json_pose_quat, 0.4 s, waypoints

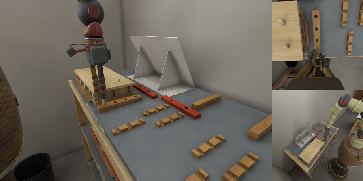R 451 -97 96, 0 0 -100, -24 -97 0, 10. Base. Camera 184 -571 321, 64 67 -38, 71 -70 -3
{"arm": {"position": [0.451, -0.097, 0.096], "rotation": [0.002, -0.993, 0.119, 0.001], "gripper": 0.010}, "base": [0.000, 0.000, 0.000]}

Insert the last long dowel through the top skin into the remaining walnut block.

{"arm": {"position": [0.454, -0.092, 0.152], "gripper": 0.000}}
